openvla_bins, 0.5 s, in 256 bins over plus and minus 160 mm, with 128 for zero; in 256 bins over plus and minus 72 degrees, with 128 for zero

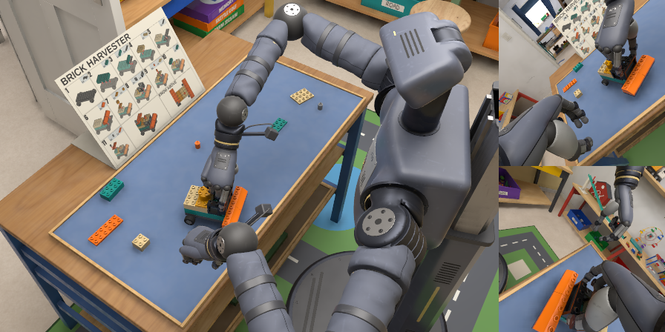R -59 76 1266, -3 63 77, -26 74 -62, 39, tips 15 10 125, 15 82 125, 6 45 63, -10 42 56, -22 42 51. L -90 205 1112, 1 65 76, 77 48 -42, 23, tips 15 -28 125, 23 -66 125, 6 -66 125, -10 -41 66, -21 -40 59. Base. Camera 1859, 0 -65 -76

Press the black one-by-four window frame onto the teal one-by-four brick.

127 124 123 132 128 131 61 128 128 128 128 128 128 128 128 128 128 128 128 128 128 128 128 128 128 128 128 128 61 128 128 128 128 128 128 128 128 128 128 128 128 128 128 128 128 128 128
